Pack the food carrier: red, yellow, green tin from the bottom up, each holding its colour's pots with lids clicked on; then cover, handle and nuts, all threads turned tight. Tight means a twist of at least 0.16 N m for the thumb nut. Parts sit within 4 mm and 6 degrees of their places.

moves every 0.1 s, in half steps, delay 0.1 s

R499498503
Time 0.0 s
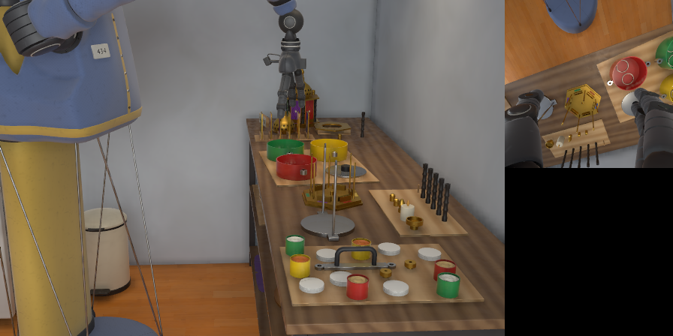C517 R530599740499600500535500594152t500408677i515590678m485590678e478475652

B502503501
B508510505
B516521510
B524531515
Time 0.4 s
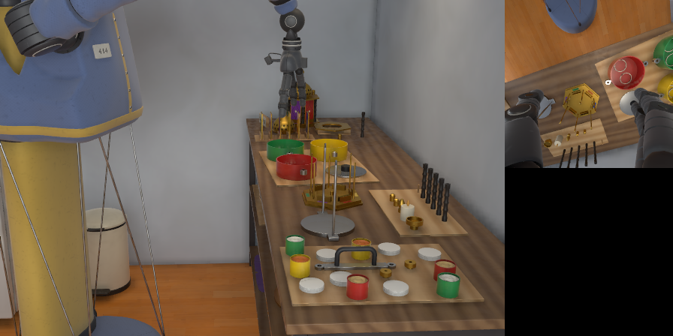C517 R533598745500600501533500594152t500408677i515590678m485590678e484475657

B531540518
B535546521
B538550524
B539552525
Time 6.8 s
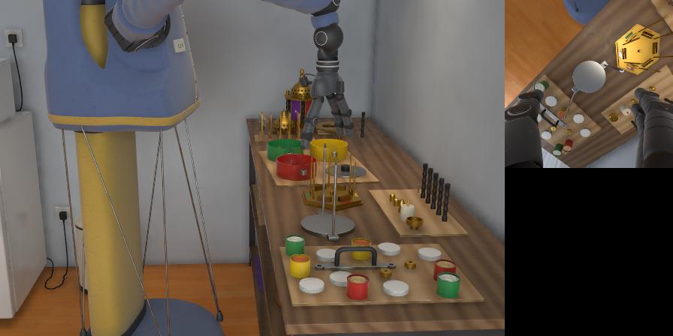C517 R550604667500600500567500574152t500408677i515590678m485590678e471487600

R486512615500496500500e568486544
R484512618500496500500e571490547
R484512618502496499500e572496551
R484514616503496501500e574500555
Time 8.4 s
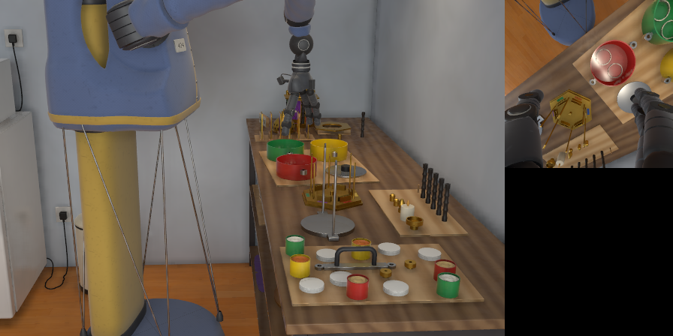C517 R540618765500600499557501582152t500408677i515590678m485590678e537485672

R488552588e543548583
R491576566502496499500e539566565
R496586535e531572539
R499578511e521566514
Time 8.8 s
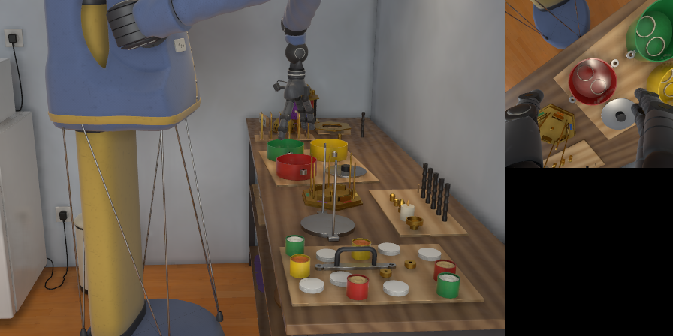C517 R538631782499600500555501584152t500408677i515590678m485590678e546496688

R498556501e513548500
R496534499
R497514503
R499504503
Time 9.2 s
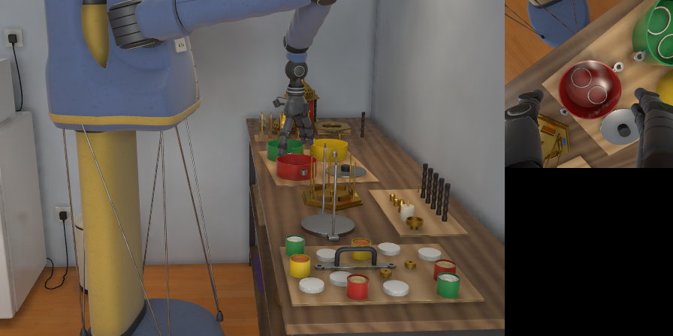C517 R538641782500600500555500584152t500408677i515590678m485590678e548503689

hold
hold
hold
hold
hold
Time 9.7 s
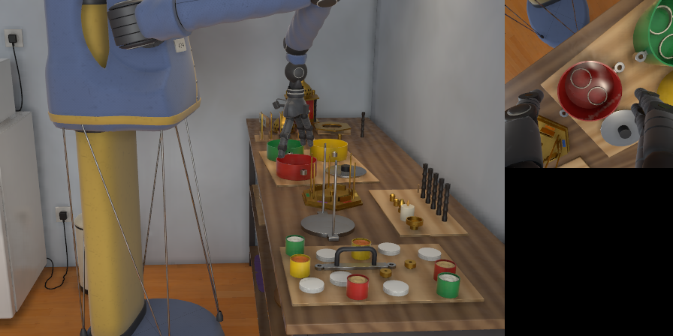C517 R538642782500600500555500584152t500408677i515590678m485590678e548503689

R498498501
hold
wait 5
R507522502
R513544500
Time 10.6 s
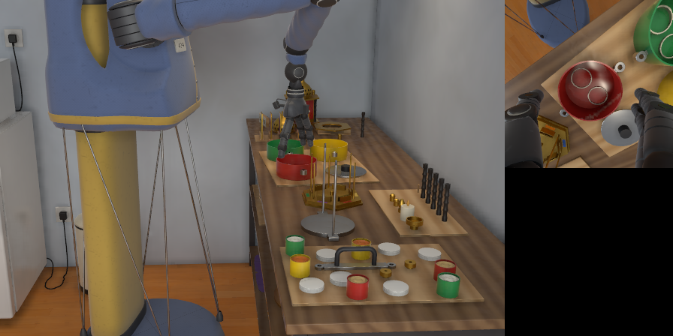C517 R538643782500600500555500584152t500408677i515590678m485590678e548503689

R509556501
R503550501e507538510
R497540503
R496526501
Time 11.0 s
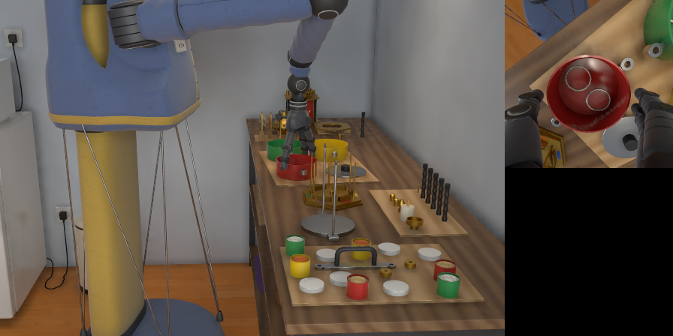C517 R540655782500600500555500584152t500408677i515590678m485590678e550513691

R497512503
hold
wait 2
Rt500508500i500492500m500492500
Rt500512500i500488500m500488500
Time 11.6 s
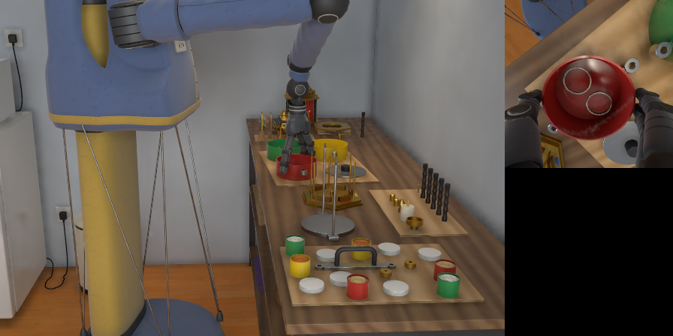C517 R539657782500600500555500584152t500410677i515588678m485588678e550514691

Rt500511500i500489500m500489500
Rt500509499i500490499m500490499
Rt500502502i500498501m500498501
Rt500513505i500490503m500490503
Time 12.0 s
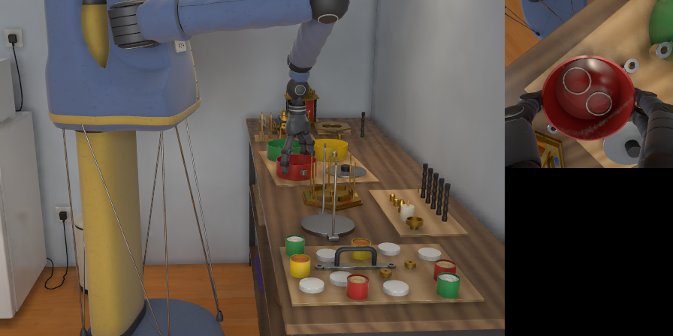C517 R539657782500600500555500584138t500418676i515578678m485578678e550514691

Rt500527506i500481505m500481505
Rt500530505i500477504m500477504
R499492503t500531503i500474503m500474503
R498476501
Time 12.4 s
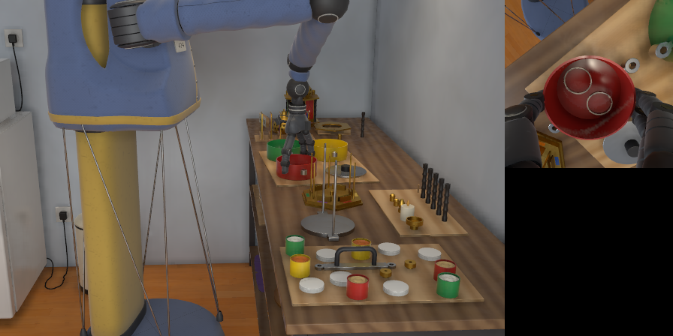C517 R539656782500600500555500584136t500421678i515579679m485579679e550514691

R499448503
R499418503e486440490
R499396503e481422485
R499384503e476418478
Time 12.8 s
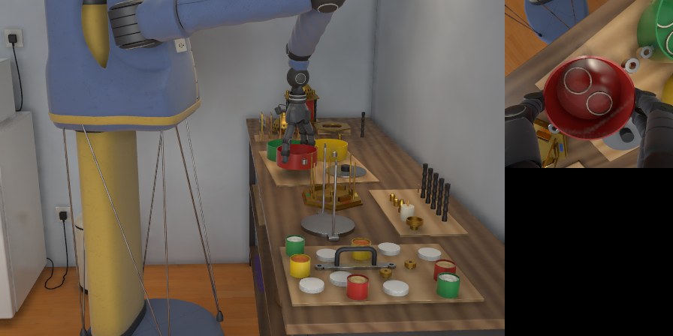C517 R540644782500600500555500584135t500421678i515578679m485578679e548507689

R498382501e473420479
R499380498e469420474
R500392481e463424461
R506404452500502500500
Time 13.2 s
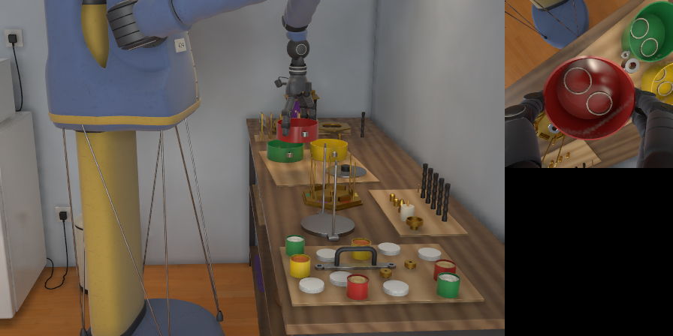C517 R540618780500600500555499584135t500421678i515578679m485579679e541485683

R509428422498504501500
R511454400498506501500e449474398
R512472391e446484393
R514476391500504500500e441492391
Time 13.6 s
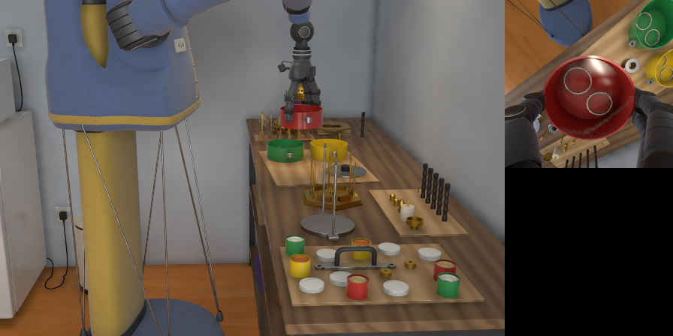C517 R542607763501600500557500582135t500421678i515578679m485579679e532478668

R514476391500506500500e436494394
R512476391498506501500e435498399
R512474391498506501500e430500404
R514476389498506501500e427500408
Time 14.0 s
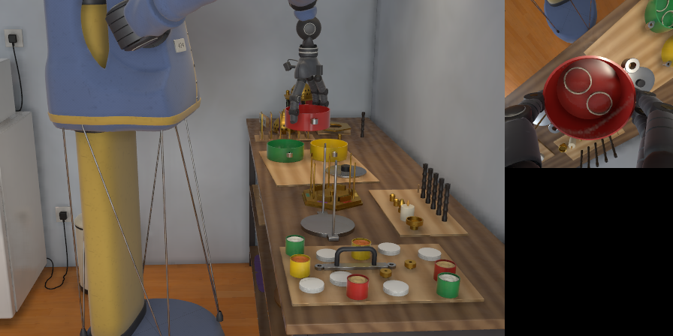C517 R545603740500600501560499580135t500421678i515578679m485579679e519476646

R514476389498506501500e425502413
R514474389498506501500e424504419
R512476391e426508425
R514476389497504499500e423508428
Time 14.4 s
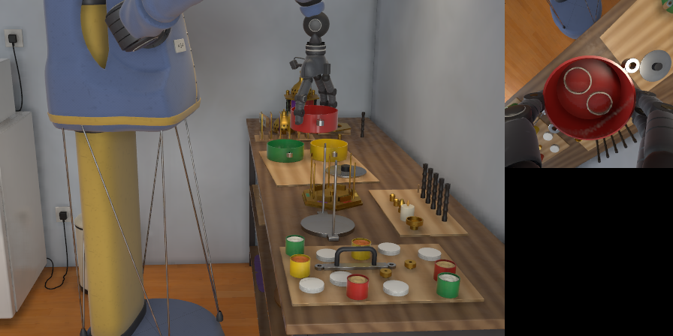C517 R548598713500600501563500577135t500421678i515578679m485579679e499477623

R514476391497506499500e425510433
R512476391497506499500e427510441
R512474391498506501500e428512445
R514476389498506501500e430514451
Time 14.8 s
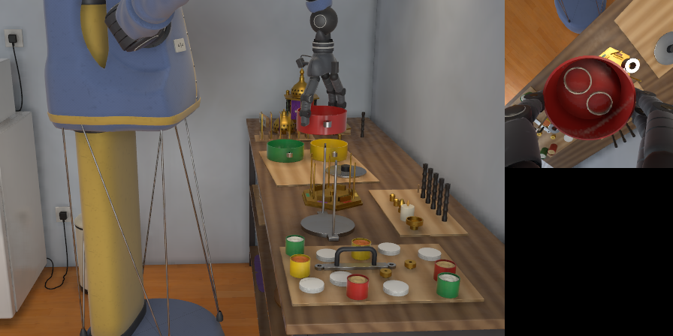C517 R550594692500600501566499575135t500421678i515578679m485579679e486478613

R514480389497506499500e436516457
R512488391497506499500e441520460
R511510408e461526468
R508540439e483534478
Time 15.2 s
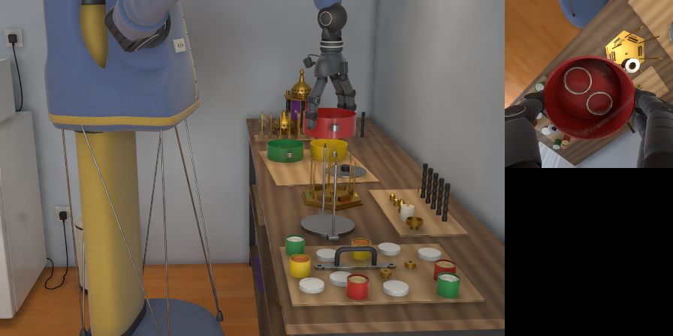C517 R553592669500600501569499572135t500421678i515578679m485578679e472481603

R505550469496502499500e503532489
R501540491e506524494
R499520503e503514495
R497506505500500500500e501508497
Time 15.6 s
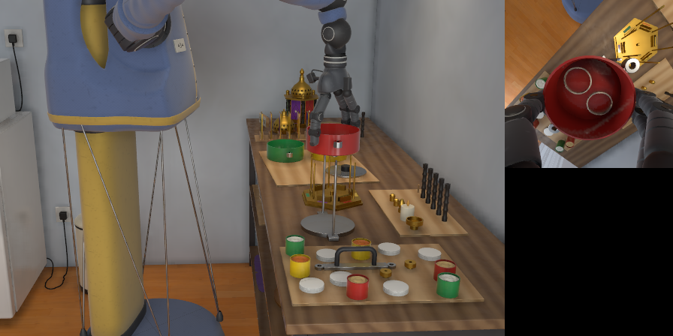C517 R554602662500600500570500572135t500421678i515578679m485579679e470487600

hold
hold
hold
hold
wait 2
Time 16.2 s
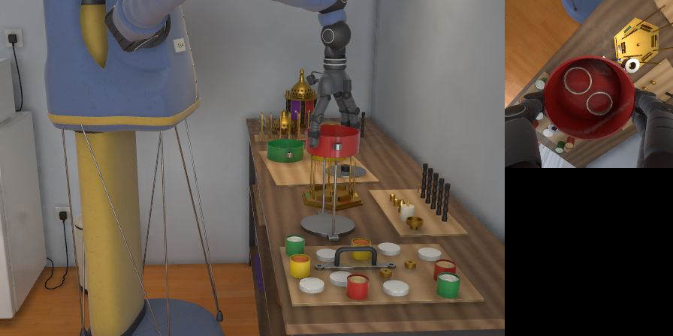C517 R554602662500600500570500572135t500421678i515578679m485579679e471487600

hold
hold
R497494503
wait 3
R492508507
R485520511501500497500
R487526510
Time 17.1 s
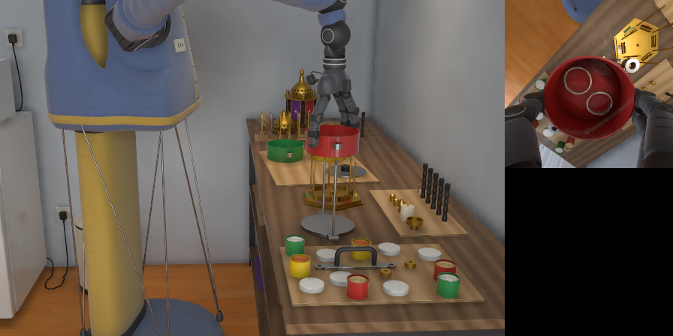C517 R553604663500600500570500572135t500421678i515578679m485579679e470489599

R494526506
R497526505
R499526503
R497526503e503514497
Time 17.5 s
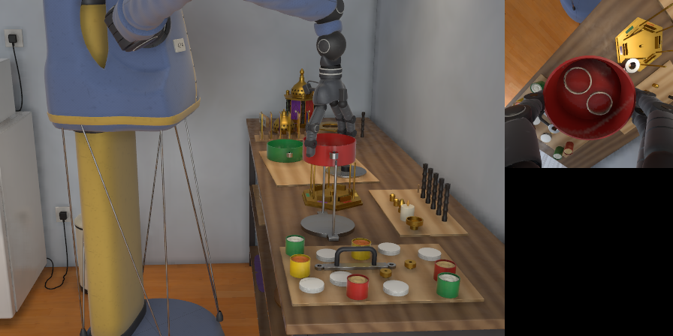C517 R552610664501600501570499572135t500421678i515578679m485579679e471492598

R499532503e506516498
R499550503t500529503i500474503m500473503e509528495
R500572500e510542491
R497600499t500531504i500475503m500474504e517554493
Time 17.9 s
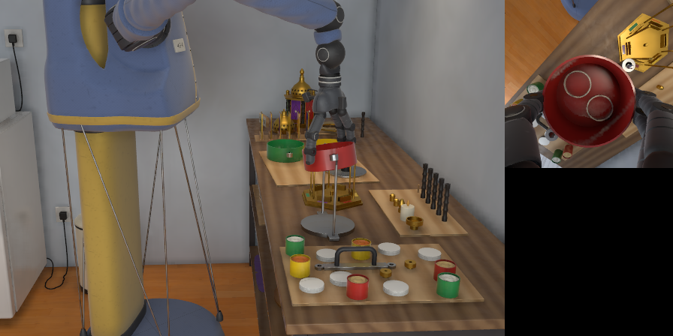C517 R552615664501600500570499572136t500420677i515578679m485579678e473493599

R497612497e519558494
R494626495e524564497
R501500502
R500500500502500499500
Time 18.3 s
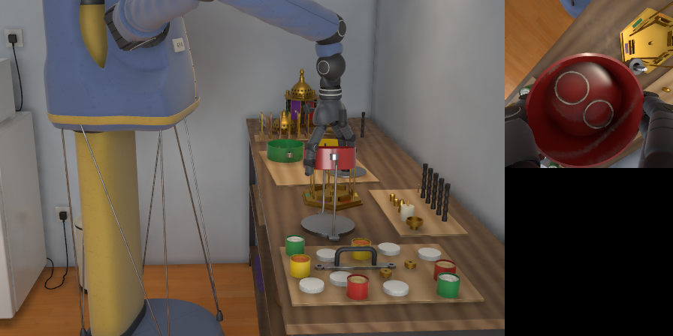C517 R552622664501600500570499572141t500415675i515579677m485579677e476497599

hold
hold
hold
R498500501
